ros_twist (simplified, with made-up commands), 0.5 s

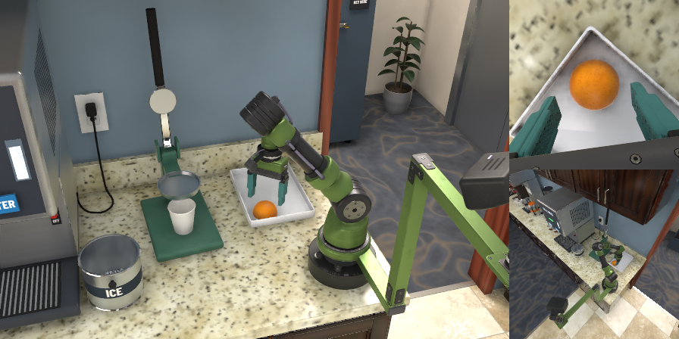R 125 -258 59, 9 11 -99, 77 -64 0, 81. Camera 490 976 1040, -21 -79 -57, -97 26 0

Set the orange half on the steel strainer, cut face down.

twist: {linear: {x: -0.001, y: 0.004, z: -0.069}, angular: {x: 0.00, y: 0.00, z: 0.00}}
gripper: {position: 0.073}
